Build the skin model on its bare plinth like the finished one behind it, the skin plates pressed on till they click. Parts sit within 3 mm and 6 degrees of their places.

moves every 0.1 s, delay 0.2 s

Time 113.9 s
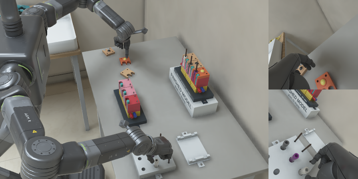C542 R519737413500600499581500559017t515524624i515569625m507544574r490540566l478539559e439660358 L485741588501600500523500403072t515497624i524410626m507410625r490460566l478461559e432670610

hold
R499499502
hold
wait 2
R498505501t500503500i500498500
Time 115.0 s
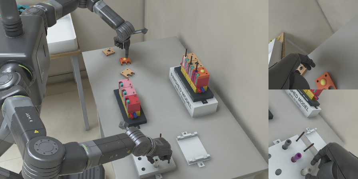C542 R518741414500600499581500559011t516529624i515565625m507544574r490540566l478539559e440662359 L485741588501600500523500403072t515497624i524410626m507410625r490460566l478461559e432670610

Rt499504500i500495500
Rt500501500i500499500
Rt501505498i501495498m500500499r500500499
R499497500t501509497i501491497m500500497r500500497l501501498
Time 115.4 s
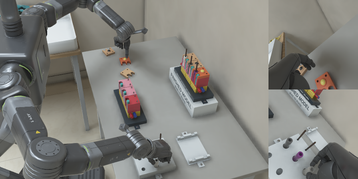C542 R519743414500600500581500559005t515532625i515561626m507544574r490540566l478539559e441662359 L485741588501600500523500403072t515497624i524410626m507410625r490460566l478461559e432670610

R499490500t502512496i502489496
R499479500t501511497m500500497r500500497l501501497
R499465501i502489497m500500497r500500497e493487496
R497456505m500500497r500500497l500500498
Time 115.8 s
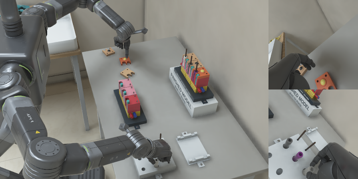C542 R518741414500600500581500559004t515533624i516560625m507544572r490540563l479540558e440662359 L485741588501600500523500403072t515497624i524410626m507410625r490460566l478461559e432670610

R492453520m500500497r500500497l500500498
R486455537
R480461553500501500500m500500497r500501497l500501498
R477466562500502500500
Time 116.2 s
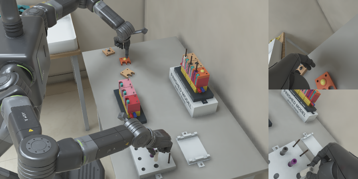C542 R517725418500600500581500559004t515533624i516560626m507544568r490540560l479540555e438656358 L485740588501600500523500403072t515497624i524410626m507410625r490460566l478461559e432670610

R474471567500502500500m500500497r500501498l500501498e525476522
R474474569500502500500
R473478571m500501497r500501499l500501498
R473481571501502500500
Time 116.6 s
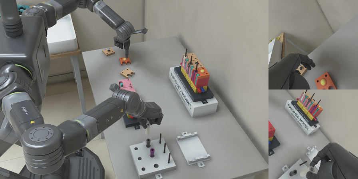C542 R508713441501600500582500557004t515533624i516560626m507544565r490541557l478541553e446647365 L485740588501600500523500403072t515497624i524410626m507410625r490460566l478461559e432670610

R472483572501502500500e537477548
R472486572501502500500t502511497r499501499e536475556
R472489572501502500500e534477563
R473493572501502500500e531482568
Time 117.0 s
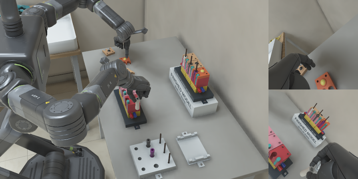C542 R498706468501600500584499555005t515533624i516560626m507545563r490542557l478542551e460639383 L485741589501600500523500403072t515497624i524410626m507410625r490460566l478461559e432670610

R472498572501502500500
R473504570501502500500
R476514562501502499500
R480522550e513510561
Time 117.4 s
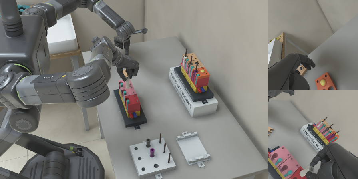C542 R490704493501600500585499553004t516533624i516560626m507545563r490542556l478542551e469634403 L485741589501600500523500403072t515497624i524410626m507410625r490460566l478461559e432670610

R486526531
R493523514
R498514502
R499505499
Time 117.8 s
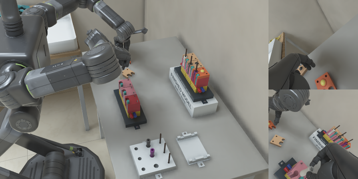C542 R482711514502600500586498552004t516533624i516560626m507545563r490542556l478542551e474637426 L485741589501600500523500403072t515497624i524410626m507410625r490460566l478461559e432670610

hold
hold
hold
hold
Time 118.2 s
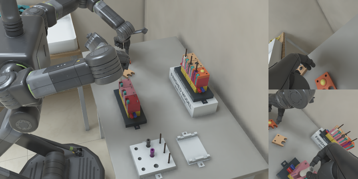C542 R482715514502600501586498552004t516533624i516560626m507545563r490542556l478542551e475640428 L485741589501600500523500403072t515497624i524410626m507410625r490460566l478461559e432670610

hold
R500499497
hold
R499499497
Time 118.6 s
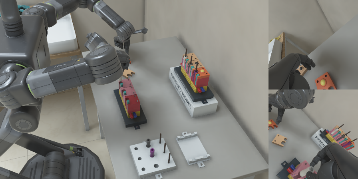C542 R482715514502600501586498552004t516533624i516560626m507545563r490542556l478542551e475640428 L485741589501600500523500403072t515497624i524410626m507410625r490460566l478461559e432670610

hold
hold
hold
R500502499501501500500
R499505500
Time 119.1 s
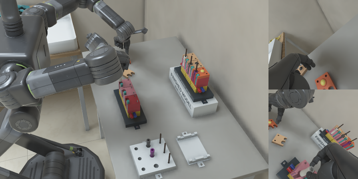C542 R482715514502600501586498552004t516533624i516560626m507545563r490542556l478542551e475640427 L485741589501600500523500403072t515497624i524410626m507410625r490460566l478461559e432670610

R499509499501501499500
R499511499
R499515499
R499518499e503510505
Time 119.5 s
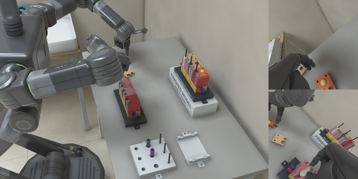C542 R482718514502600502586497551004t516533624i516560626m507545563r490542556l478542551e476641428 L485741589501600500523500403072t515497624i524410626m507410625r490460566l478461559e432670610

R499521499e503512507
R499520499
R499516499
R499511499
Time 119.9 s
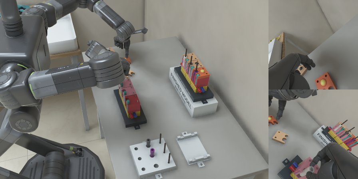C542 R482726514503600502586497551004t516533624i516560626m507545563r490542556l478542551e477647430 L485741589501600500523500403072t515497624i524410626m507410625r490460566l478461559e432670610

hold
hold
hold
Rt501508498i501492497
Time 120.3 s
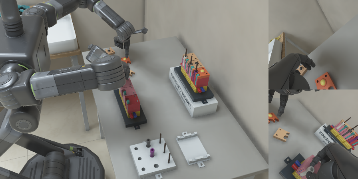C542 R482729514503600502586497551004t516533624i516560626m507545563r490542556l478542551e478649430 L485741589501600500523500403072t515497624i524410626m507410625r490460566l478461559e432670610

R499498499t500503499i500497499
Rt500499500i500501500
R499496499t500499500i500501500
R499490499t500498500i500502500
R500483498t500498500i500502500
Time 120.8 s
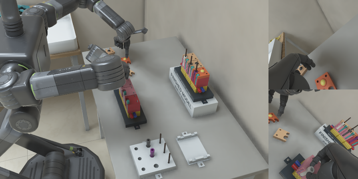C542 R482729514503600502586497551007t515531624i516561626m507545563r490542556l478542551e478649430 L485741589501600500523500403072t515497624i524410626m507410625r490460566l478461559e432670610

R501479493t500495500i499506500m500500502r500499501l500499501
R505479485500499500500t500494500i499507500r500497503l500500503e495483483
R511484468m500499507r500499506l500499504e494486465
R518490452500498501500m500498508r500499505l501497504e491490448
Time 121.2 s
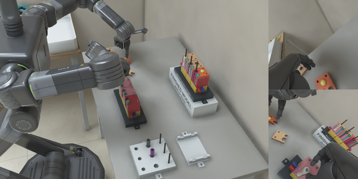C542 R482722512503600502586497551014t515527624i515567626m507545564r490541557l478541552e477644426 L485741589501600500523500403072t515497624i524410626m507410625r490460566l478461559e432670610

R522499439m500498505l501498505e488499435
R524504434500498501500m499499504r500500502e483503435
R525509432499498500500r500500502e478504434
R525510434499497500500r500500502l500500502e474506439
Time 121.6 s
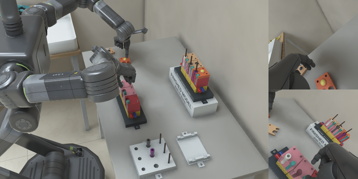C542 R489720495502600502585498553017t515525624i515569626m507543571r490540562l478539557e474642411 L485741589501600500523500403072t515497624i524410626m507410625r490460566l478461559e432670610

R524513434m500501502r500500502e471507443
R524513435499498500500r500500502e470510449
R524517434499498500500l501500500e469520452
R524518436500498501500e468529454
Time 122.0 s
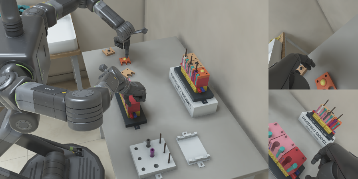C542 R499725470501600501583498555017t515524624i515570626m506543573r490540565l478539560e465644387 L485741589501600500523500403072t515497624i524410626m507410625r490460566l478461559e432670610

R523520440500498501500e470531462
R521520446e475525472
R514518460499498500500
R509513475
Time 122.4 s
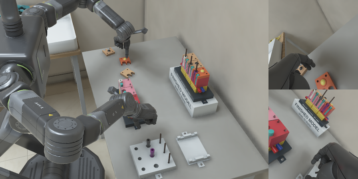C542 R509733444500600501582499557017t515524624i515570626m506543574r490540566l479539560e451656367 L485741588501600500523500403072t515497624i524410626m507410625r490460566l478461559e432670610

R504506489
hold
hold
hold
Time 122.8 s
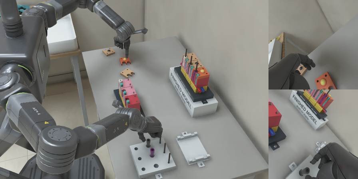C542 R512737437500600501581500558017t515524624i515570626m506543574r490540566l479539560e448658365 L485741589501600500523500403072t515497624i524410626m507410625r490460566l478461559e432670610

hold
hold
R498499501
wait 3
R500505501t500503500i500496500
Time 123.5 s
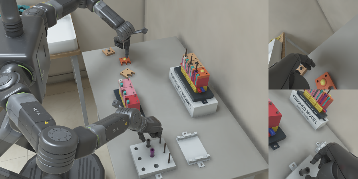C542 R511737437500600500581500558017t515524624i515570626m506543574r490540566l479539560e448658365 L485741589501600500523500403072t515497624i524410626m507410625r490460566l478461559e432670610

R501512501t500505500i500494500
R501515501499500500500i500494500
R500512500t500504500i501493500
R499506500t500504500i501493500
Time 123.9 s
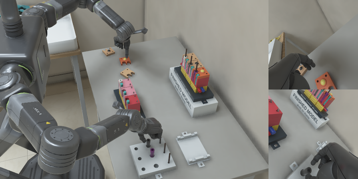C542 R512741437500600500581500558011t515528624i515565626m506543574r490540566l479539560e450660366 L485741589501600500523500403072t515497624i524410626m507410625r490460566l478461559e432670610

Rt500504500i501493500
Rt500499500i500496499
Rt500504499i500494498m500500499
Rt501509497i501491496m500500497r500500497l500500498
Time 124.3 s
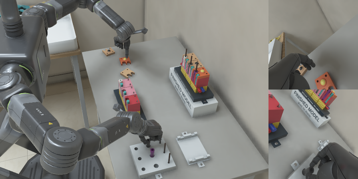C542 R512743438500600500581500558006t515531625i516560626m506544574r490540566l479539560e450660366 L485741589501600500523500403072t515497624i524410626m507410625r490460566l478461559e432670610

R499498500t501514496i502490496
R499491500m500500497r500500497l501500497
R499481500i502490497m500500497r500500497
R499466500m500500497l501501497
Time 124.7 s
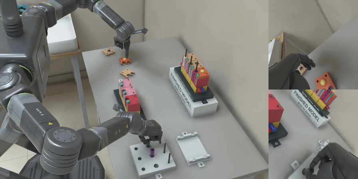C542 R512742438500600499581500558005t515531624i516558625m506544571r490540563l479539557e450660366 L485741589501600500523500403072t515497624i524410626m507410625r490460566l478461559e432670610

R497455503t502510497i501491497m500500497r500500497e492479496 Le500499500
R493450514500502500500t502506499i500494498m500500497r500501497l500500498e496478500
R487451528500504500500t502504499i500495498m500500497l500500498e504477508
R482455543500507500500r500501499l500501499e514477517
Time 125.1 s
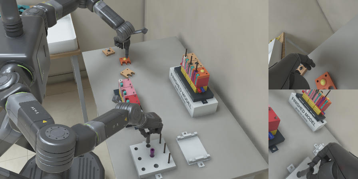C542 R511727439500600500582500558005t515532624i516559626m506544568r490540560l479540554e447654365 L485740588501600500523500403072t515497624i524410626m507410625r490460566l478461559e432670610

R478460553500508499500t501506499r500501500e521475525
R475465559501509499500t501508498i501494498e527475535
R473470563501510500500t501509498i501492498r500501499l500500499e531473544
R472477564501510500500t501510497i502491497m500501498e533475554
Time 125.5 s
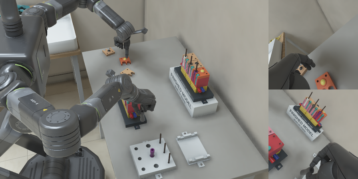C542 R505713455501600500586499551006t515531624i516559625m506544566r490541559l479541553e452647370 L485741589501600500523500403072t515497624i524410626m507410625r490460566l478461559e432670610

R472482565500510500500t501511497i502490497r500501498l500501498e533477563
R472491565500510499500t501512497i502489497m500501498e531481571
R473499563501511499500t501511497r499501498e527488575
R476513554501509500500i501488496e523500568
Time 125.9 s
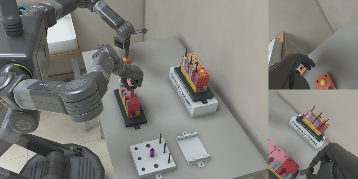C542 R493705482502600500593499537005t515532624i516559626m506545564r490542557l478542552e467636396 L485741589501600500523500403072t515497624i524410626m507410625r490460566l478461559e432670610

R481522541501507500500e517508557
R488525523
R494522510t501507498i501492497
R498513502501501500500t502504499i501495499m500500501r500500501
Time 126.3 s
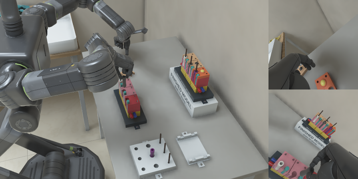C542 R486712500502600500596498528005t515532624i516558626m506545563r490543556l478542551e474637418 L485741589501600500523500403072t515497624i524410626m507410625r490460566l478461559e432670610

Rm500499502r500500502l501499501
Rt501505499r500499502l501499502
Rm500499502r500499502
hold
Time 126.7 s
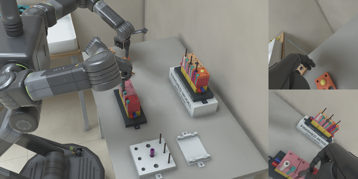C542 R486715501502600501596498527006t516531624i516559626m506544565r490542558l479541552e475639420 L485741589501600500523500403072t515497624i524410626m507410625r490460566l478461559e432670610

hold
hold
R500499497
hold
hold
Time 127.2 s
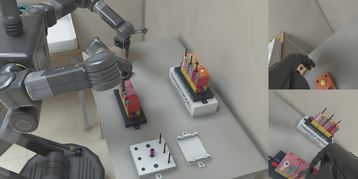C542 R486715501502600501596498527006t515531624i516559626m506544566r490542559l479541553e475639420 L485741589501600500523500403072t515497624i524410626m507410625r490460566l478461559e432670610

hold
R499501499500500499500
R499504500
R499508499
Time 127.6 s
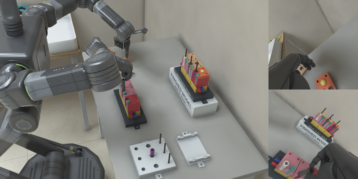C542 R486715500502600501596498527006t515531624i516559626m506544566r490542559l479541553e475639420 L485741589501600500523500403072t515497624i524410626m507410625r490460566l478461559e432670610

R500510499
R499515499
R499519499
R499521499
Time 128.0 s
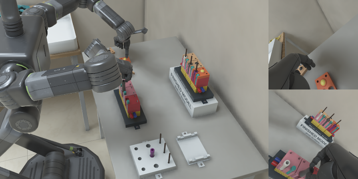C542 R486719500503600501596497527006t515531624i516559626m506544566r490542559l479541553e476642421 L485741589501600500523500403072t515497624i524410626m507410625r490460566l478461559e432670610

R499520499e504512506
R499515499e502507506
R499510499
R499505499
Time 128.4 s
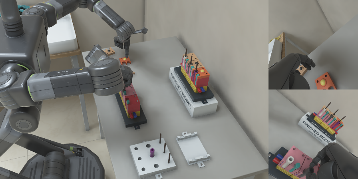C542 R486727500503600501596497528006t515531624i516559626m506544566r490542559l479541553e477647422 L485741589501600500523500403072t515497624i524410626m507410625r490460566l478461559e432669610

R499501499
hold
hold
Rt500503499i500497499
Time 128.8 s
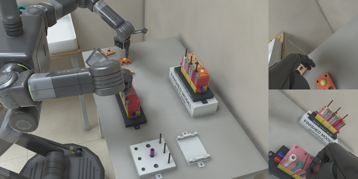C542 R486729500503600501596497528006t515531624i516559626m506544566r490542559l479541553e477648423 L485741589501600500523500403072t515497624i524410626m507410625r490460566l478461559e432670610

R499498499t500499500i500499500
Ri500501500
R499496499t500498500i500502500
R499490499t500498500i500503500
R500484498t500497500
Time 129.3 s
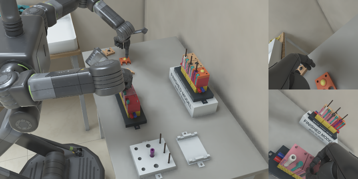C542 R486729500503600501596497527008t515529624i516560626m507544566r490542559l479541553e477647423 L485741589501600500523500403072t515497624i524410626m507410625r490460566l478461559e432670610

R502479493t500493500i499510500m500500502r500500502l500500502
R504480486500502500500t500495500i499508499m500499505r500499505
R510485470500504500500t500498500m500500505
R516493454499506500500t500501500m500500505r500499504l500500502e490493459
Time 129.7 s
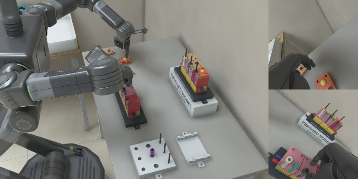C542 R487723499503600501596497527016t515524624i515566626m507544567r490542560l478541554e477645421 L485741589501600500523500403072t515497624i524410626m507410625r490460566l478461559e432670610

R522500441499507500500m500500502r500500502e486497447
R524504436500508501500m500500502r500500502l500500502e482502445
R524509434500509501500m500500502e479506443
R524511434500509500500l500500501e477510448
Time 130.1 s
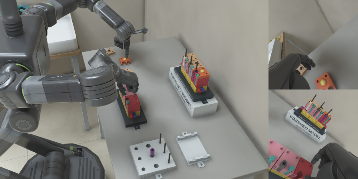C542 R494721479502600500598498518018t515524624i515570625m507543573r490541565l478541557e471643401 L485741589501600500523500403072t515497624i524410626m507410625r490460566l478461559e432670610

R523513436500509500500i500499500e475511451
R524514436500509500500l500499501e474511456
R524516436500509501500e472523455
R524517437499508500500
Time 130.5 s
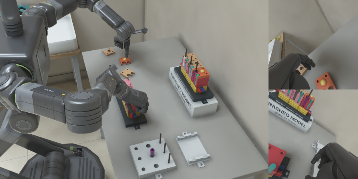C542 R504726454502600500600498506017t515524624i515570625m507543574r490540566l478540558e462646381 L485741589501600500523500403072t515497624i524410626m507410625r490460566l478461559e432670610

R522519439499508500500l501500501
R520518446500507500500
R514515461500505500500l501500501e483518482
R508512476500503500500
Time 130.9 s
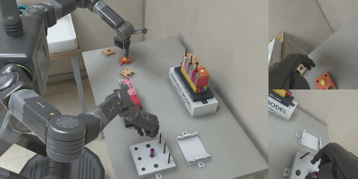C542 R513733431501600500600499496017t515524624i515569625m507543574r490540566l478540559e452655368 L485741588501600500523500403072t515497624i524410626m507410625r490460566l478461559e432670610

R503506489l500499500
R501502496l500499500
hold
hold
